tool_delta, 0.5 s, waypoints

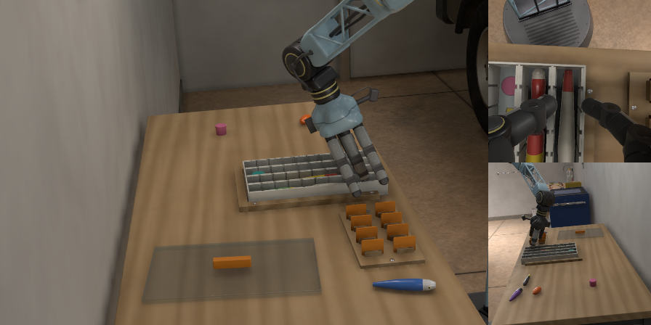R 206 660 1519, 37 93 -1, 5 -3 -100, 29, tips 0 -27 176, 30 117 164, 0 25 178, -30 116 165. Camera 723, -3 38 92, 100 7 0

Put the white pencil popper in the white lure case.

R505500495496497513524t500487500i500507494m500514500r500509492
